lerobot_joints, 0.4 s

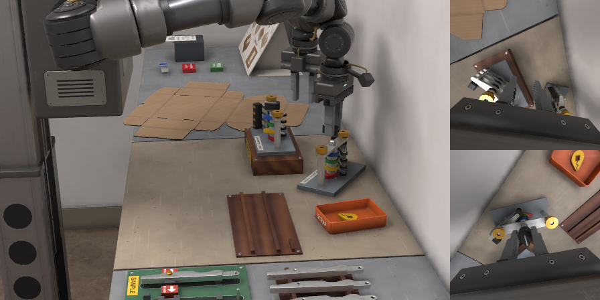R joints 100 -10 -117 59 -70 24 15, 592 8 135, -1 0 -100, -57 -82 1, 26. L joints 110 23 -126 95 -61 15 36, 558 224 144, 0 0 -100, 83 -56 0, 35. Torso joints 740. Base. Camera 269 -1597 730, 4 93 -37, 100 -5 -2
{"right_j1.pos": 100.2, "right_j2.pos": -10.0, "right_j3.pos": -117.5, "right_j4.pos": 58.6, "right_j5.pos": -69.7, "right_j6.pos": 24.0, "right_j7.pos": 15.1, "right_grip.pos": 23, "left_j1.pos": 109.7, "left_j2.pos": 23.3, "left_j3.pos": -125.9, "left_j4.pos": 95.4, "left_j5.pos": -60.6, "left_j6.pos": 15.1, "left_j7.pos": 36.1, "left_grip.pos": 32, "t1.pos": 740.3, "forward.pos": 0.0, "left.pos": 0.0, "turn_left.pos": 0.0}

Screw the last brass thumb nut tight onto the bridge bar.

{"right_j1.pos": 99.4, "right_j2.pos": -10.5, "right_j3.pos": -118.0, "right_j4.pos": 57.4, "right_j5.pos": -69.2, "right_j6.pos": 23.8, "right_j7.pos": 14.8, "right_grip.pos": 0, "left_j1.pos": 110.0, "left_j2.pos": 25.0, "left_j3.pos": -126.2, "left_j4.pos": 96.6, "left_j5.pos": -60.9, "left_j6.pos": 14.8, "left_j7.pos": 35.4, "left_grip.pos": 32, "t1.pos": 740.3, "forward.pos": -0.1, "left.pos": 0.0, "turn_left.pos": 0.0}
